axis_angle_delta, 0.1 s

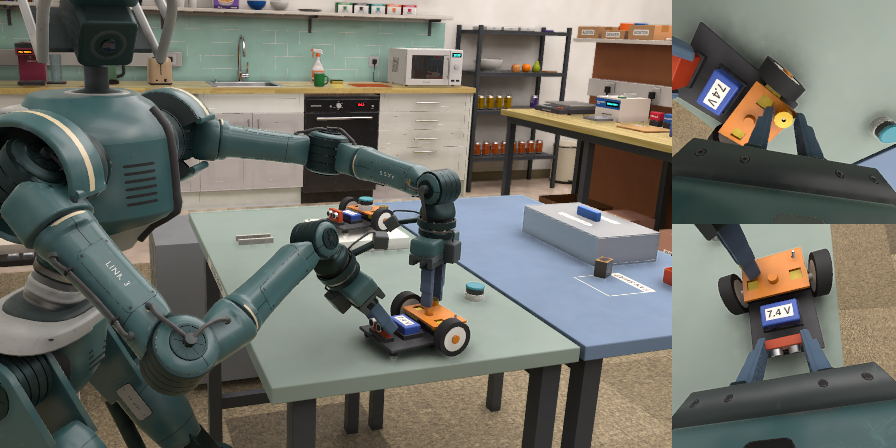R 492 81 53, 48 42 -77, 65 -76 -1, 45. L 570 194 62, 0 0 -100, 38 93 0, 30. Base. Camera 640 -1035 535, -20 94 -27, 98 21 3

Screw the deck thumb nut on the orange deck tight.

right position: 0.0 0.0 0.0; rotation: -0.26 -0.21 0.94 0.2; gripper: 4.1
left position: 0.0 0.0 0.0; rotation: -0.02 0.00 -1.00 0.3; gripper: 3.9
base: 0.0 0.0 0.0
